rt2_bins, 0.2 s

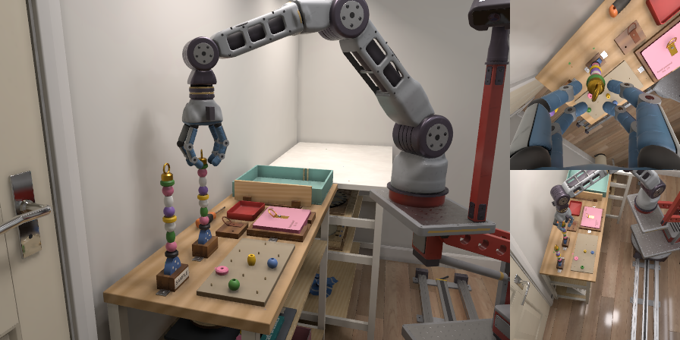R 929 151 1032, 0 0 -100, -90 -44 0, 36, tips 18 -26 147, 18 26 147, -18 20 145, -18 -20 146. Base. Camera 899 1130 1243, -9 -97 -24, -100 10 -1

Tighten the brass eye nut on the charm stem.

0 128 128 128 128 128 128 182 128 129 129 128 128 129 128 129 128 128 127 128 128 128 128
